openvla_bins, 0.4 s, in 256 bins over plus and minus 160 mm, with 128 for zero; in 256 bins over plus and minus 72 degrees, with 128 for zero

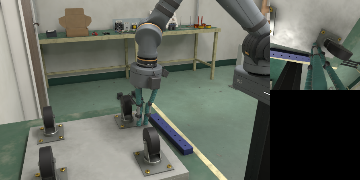R 22 106 814, -7 92 38, -99 -11 8, 14. Base. Camera 1215, -2 -93 -36

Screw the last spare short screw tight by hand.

125 130 123 130 209 158 0 128 128 128
